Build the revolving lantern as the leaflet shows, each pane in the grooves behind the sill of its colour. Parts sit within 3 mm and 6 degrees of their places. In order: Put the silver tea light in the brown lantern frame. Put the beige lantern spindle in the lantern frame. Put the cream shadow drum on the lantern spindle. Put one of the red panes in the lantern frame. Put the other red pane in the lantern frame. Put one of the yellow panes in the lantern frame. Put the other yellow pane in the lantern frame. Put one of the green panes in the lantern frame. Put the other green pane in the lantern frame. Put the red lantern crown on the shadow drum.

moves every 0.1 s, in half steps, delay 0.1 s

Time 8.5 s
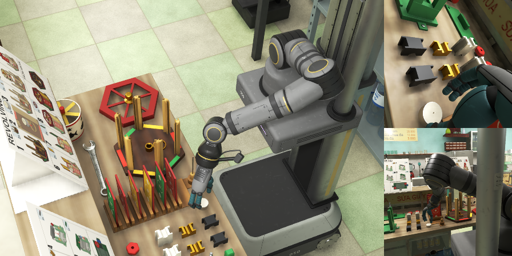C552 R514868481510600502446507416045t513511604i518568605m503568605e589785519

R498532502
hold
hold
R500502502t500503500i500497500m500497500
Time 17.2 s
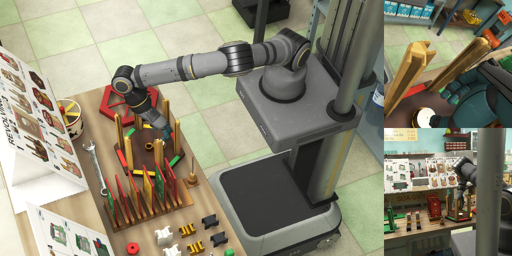C552 R481852532502599517573510433026t513522604i518559605m503562605e535781538

R500462500503546512500
R500466498503548512500
R500464498503548514500i500501500
R502464498503550514500e548464495
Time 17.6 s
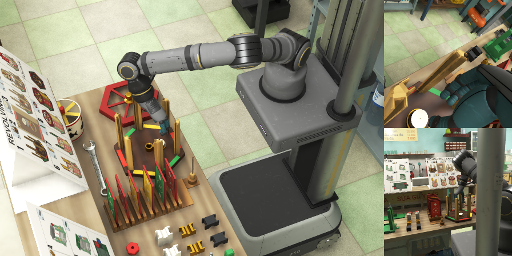C552 R481845531500598518553515417029t513519605i518560606m503561605e541775538

R502464498503548514500
R504464496503548514500
R506462494503548514500
R509462489503550514500
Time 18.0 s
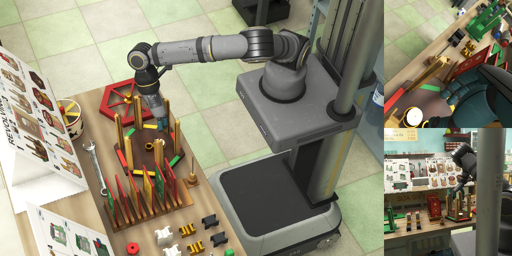C552 R481840531497598520528520406029t513519605i518560606m503561606e549769538

R513460485503550514500
R519460481503550514500e572470496
R523460477503548514500
R528464468505548514500
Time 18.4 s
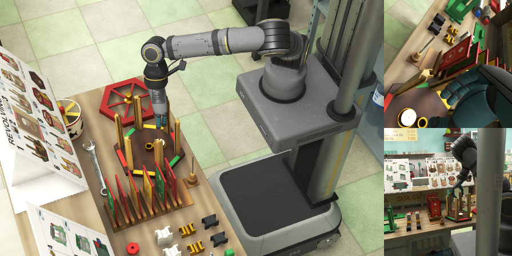C552 R483835529495597522504523403029t513519605i518560606m503561606e557765538

R534468460505548514500
R541474450503548512500
R547480443503548514500
R551490437503548514500e600526468
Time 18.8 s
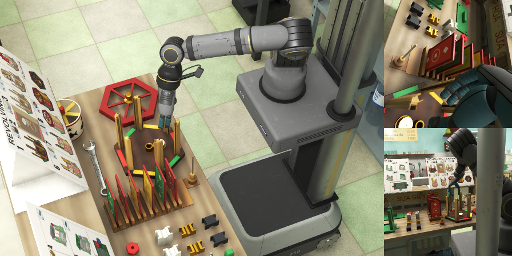C552 R489829522495596526473524407029t513519605i518560606m503561606e574762536

R552498435503548514500e602542460
R550508433503548514500
R546516435503548514500
R543524440503548514500
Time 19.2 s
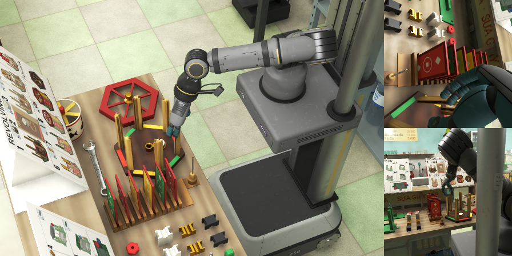C552 R498829512495595529448523418029t513519605i518560606m503561606e590769530

R539532444503550514500
R533538450503550514500
R527544454503550514500
R522548461503548514500
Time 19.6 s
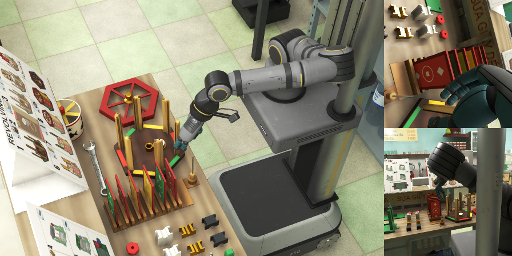C552 R503833504496595532429520433029t513519605i518560606m503561606e598778526

R516552467503548514500
R513556473503548514500e525594475
R507560482503548514500e513594475
R501564488503548514500e509592479
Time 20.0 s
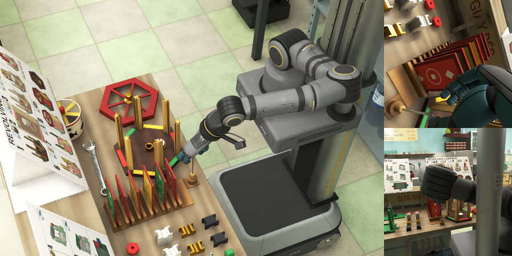C552 R507842498498594535411514457029t513519605i518560606m503561606e604796520

R498568494503548514500e499586482
R492570500503548514500e491580484
R490570507503546512500e487576487
R491566513501536510500
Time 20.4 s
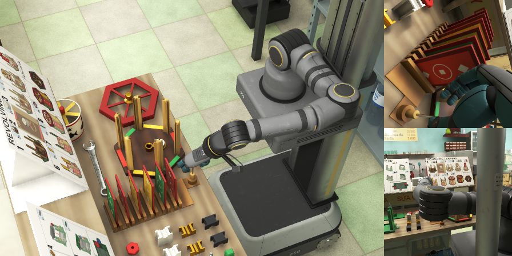C552 R507851496500593537403508479029t513519605i518560606m503561606e604806518

R493558514500524508500
R495542512500512504500
hold
hold
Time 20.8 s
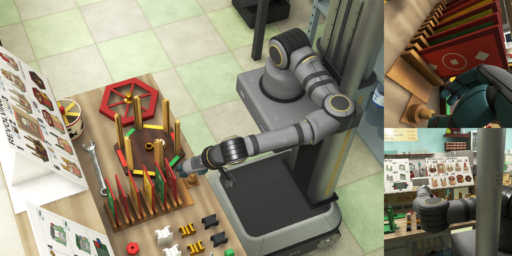C552 R506861498501593538400503495029t513519605i518560606m503561606e603815517

hold
hold
R500512506
R501524512
